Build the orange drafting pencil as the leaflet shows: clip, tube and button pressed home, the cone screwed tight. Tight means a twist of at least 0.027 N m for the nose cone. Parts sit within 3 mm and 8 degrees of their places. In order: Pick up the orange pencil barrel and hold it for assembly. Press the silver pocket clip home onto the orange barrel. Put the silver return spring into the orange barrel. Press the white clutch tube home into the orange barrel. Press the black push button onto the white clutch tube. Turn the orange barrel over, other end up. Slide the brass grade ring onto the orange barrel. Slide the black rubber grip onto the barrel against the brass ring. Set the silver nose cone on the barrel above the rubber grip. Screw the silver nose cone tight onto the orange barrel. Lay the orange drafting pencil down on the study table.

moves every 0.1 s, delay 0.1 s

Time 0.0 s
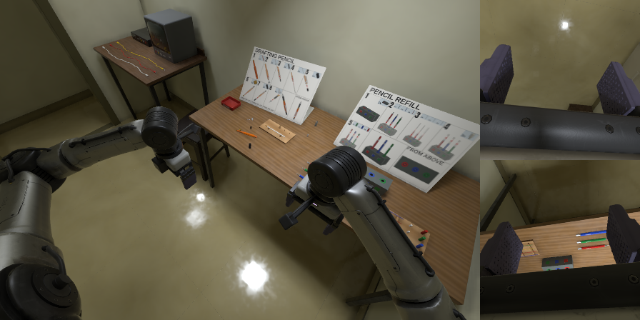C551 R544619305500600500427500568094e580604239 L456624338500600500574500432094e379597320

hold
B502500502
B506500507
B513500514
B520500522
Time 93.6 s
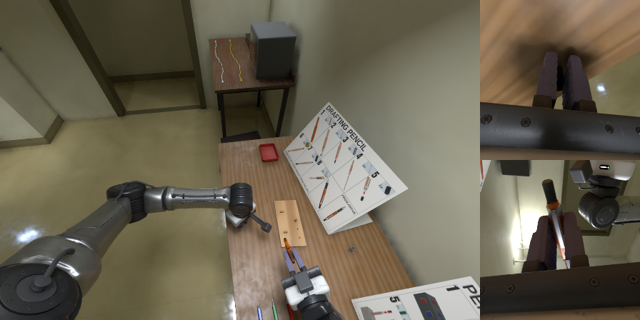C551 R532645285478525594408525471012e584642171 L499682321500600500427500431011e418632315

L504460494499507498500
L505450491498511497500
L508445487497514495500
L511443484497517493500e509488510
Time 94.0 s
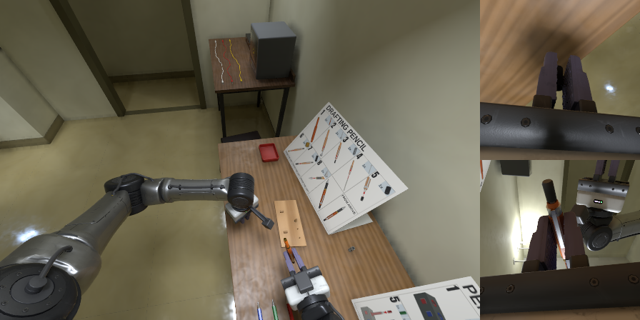C551 R532645285478525594408525471012e584642171 L501665319503600499421502439011e418627320

L511444483498519493500e511484513
L511446483498519493500e512475518
L511444483498519492500e512466522
L512443482498519491500e515468519
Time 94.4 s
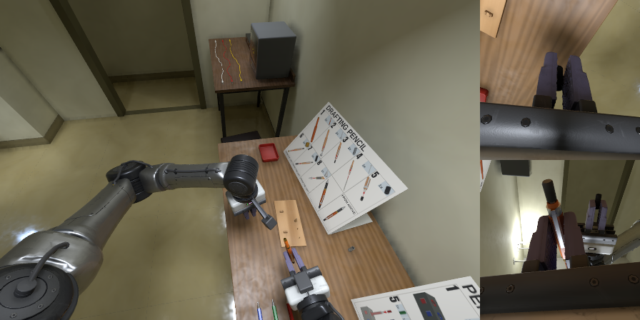C551 R532645285478525594408525471012e584642171 L505640312513599493408510462011e422619326

L514450478499519491500e520477513
L517460473500518491500e523478511
L521473467500517491500e528486507
L524484463500517491500e534498501
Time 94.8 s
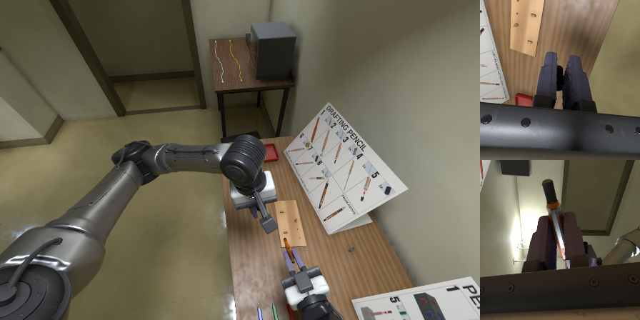C551 R532645285478525594408526471012e584642171 L512619302524596488403522489011e431607333

L523497465500514493500
L519507472501510495500
L512511483500505497500
L507511492
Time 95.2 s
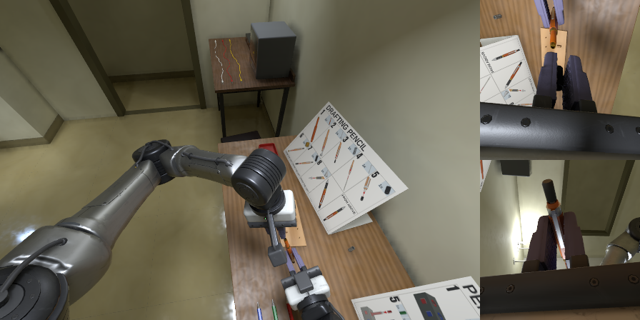C551 R532644285478525594408526471012e584642171 L521616287530594483406532510011e444608332

L504509498
L502506499
hold
L500501500
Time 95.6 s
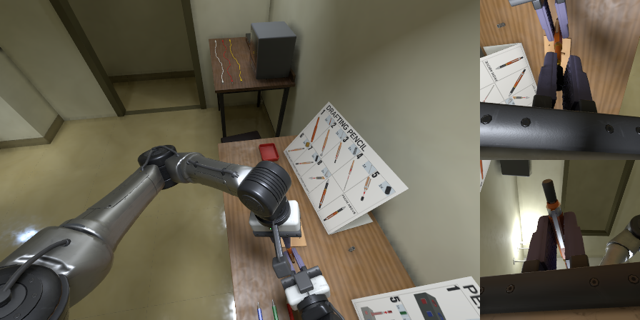C551 R532644285478525594408525471012e584642171 L524620285531593482406533511011e445611331

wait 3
L501501500
L501502500
L501503500
L501503499
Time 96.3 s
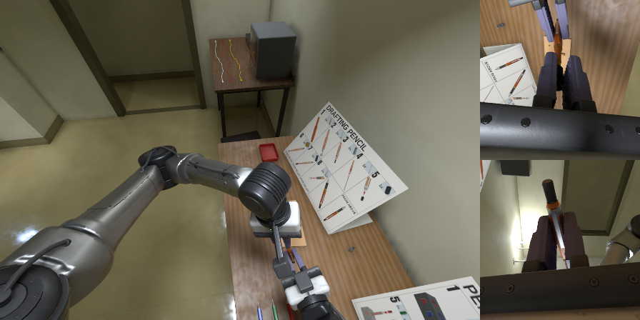C551 R532644285478525594408525471012e584642171 L524620285531593482406533511011e445611331

L501504499
L501504500
L501503500
hold
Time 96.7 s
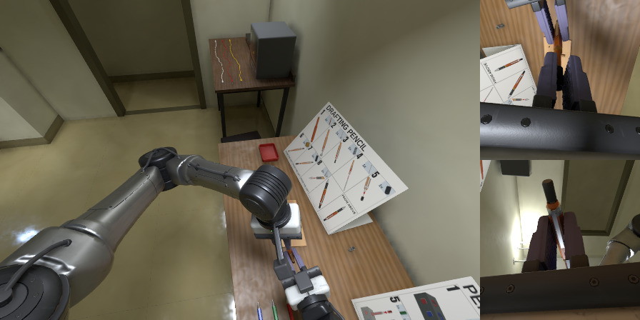C551 R532644285478525594408525471012e584642171 L524622285531593482406533511011e445612330

L501501499
L501501499
L501502499
L500503500
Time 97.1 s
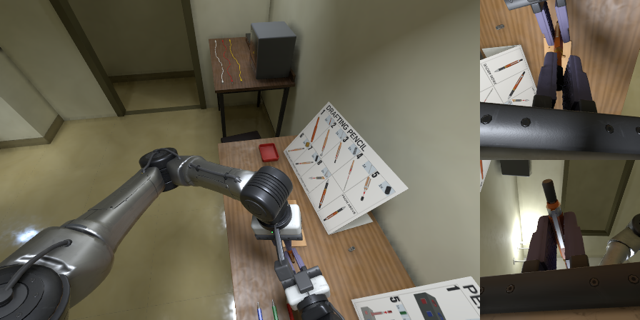C551 R532644285478525594408525471012e584642171 L525623285531593482406533511011e446612330

L501504500
L502505500
L502505499
L501505499
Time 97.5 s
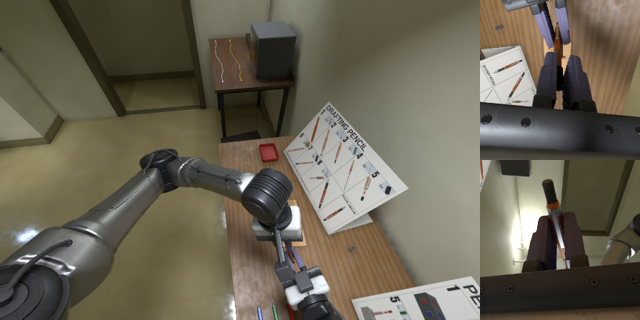C551 R532645285478525594408526471012e584642171 L525624285531593482406533511011e445613330

L501505499
L502505499
L502505499
L502505499
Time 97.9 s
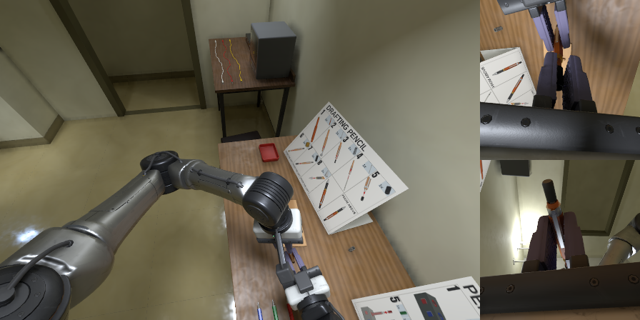C551 R532644285478525594408526471012e584642171 L526626284531593482406533511011e446614329

L502506499
L502506499
L501504499
L501502499
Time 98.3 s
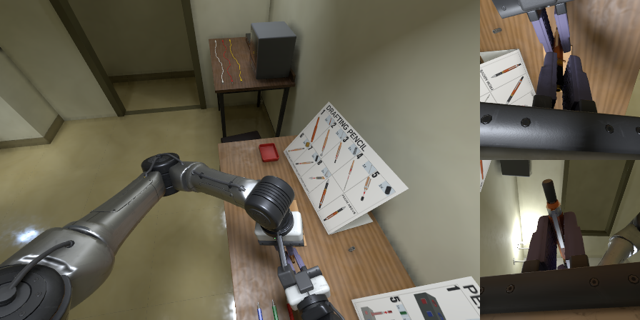C551 R532645285478525594408525471012e584642171 L527629284531593482406533511011e446616328

hold
L500500500
hold
L500500500500500500514
L500500500500500500507
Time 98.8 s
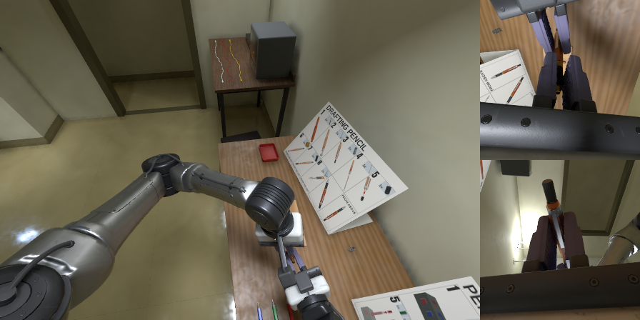C551 R532645285478525594408525471012e584642171 L527629283531593482406533511011e446616328

hold
hold
L500499500
L498496501
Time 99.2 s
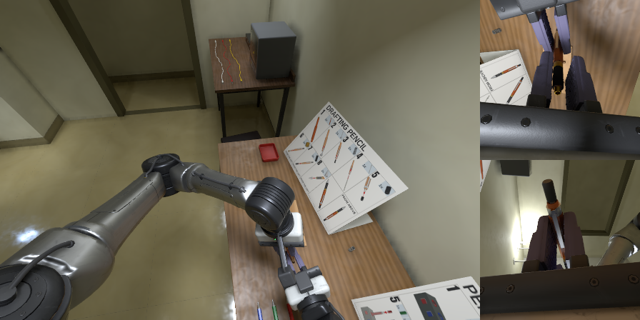C551 R532644285478525594408525471012e584642171 L527629283531593482406533511018e446616328

L497490502
L495482505
L496476510500497501500
L502477517499493503500
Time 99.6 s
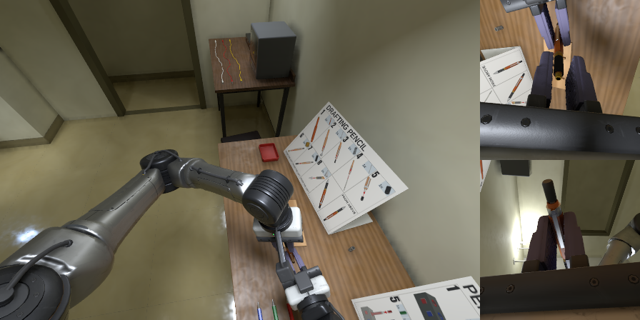C551 R532644285478525594408525471012e584642171 L525623285531593482406533511018e446613330

L510483523498488505506
L519493529497482507500
L524506532497478508500
L525520531497476509500
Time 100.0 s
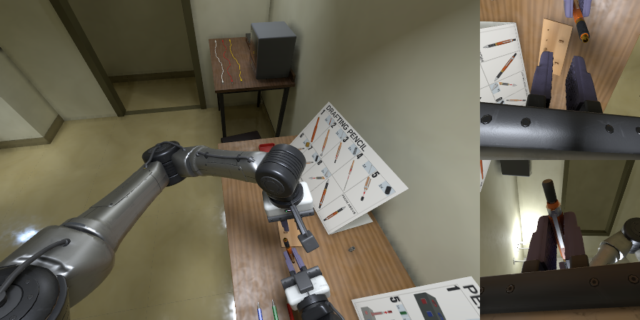C551 R532644285478525594408526471012e584642171 L531618296526595485404525488022e449608332

L522533528498474510500
L520545524499471510500
L518553522499470509500
L516555520499471509500
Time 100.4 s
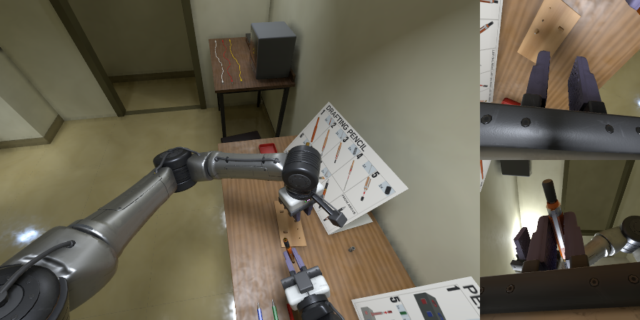C551 R532644285478525594408525471012e584642171 L540634308517598491414510450024e455611329

L515553519501472508500
L516553519502472507500
L515552519502473507500
L514548517502475506500
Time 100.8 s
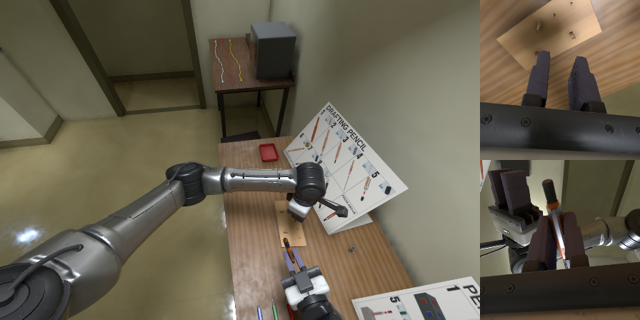C551 R532644285478525594408526471012e584642171 L547657317507600496442501418024e462619323

L511541515502478505500
L508529510502485504500
L505516505502492502500
L502507502
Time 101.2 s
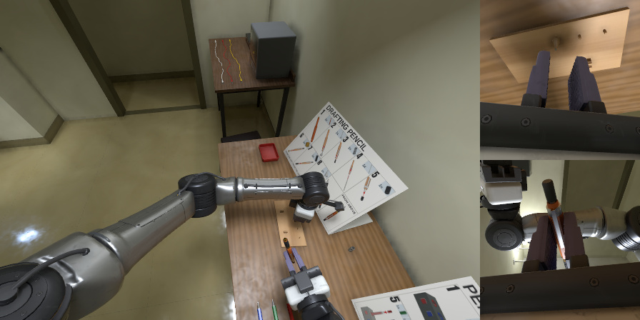C551 R532644285478525594408525471012e584642171 L551672323500600499467499406024e470623317

L500503501501499500500
hold
hold
L499504500500500500497
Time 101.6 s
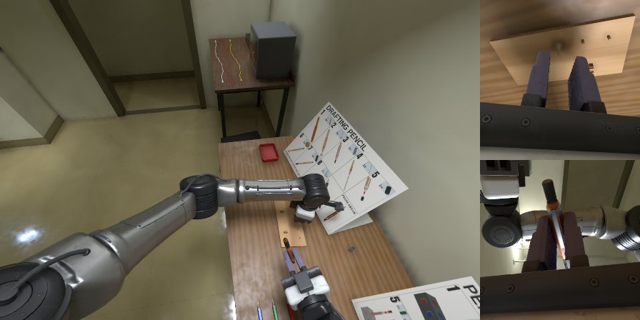C551 R532644285478525594408525471012e584642171 L552673323500600500469500405024e471624316

L498509501
L498516502
L499521501
L499521501
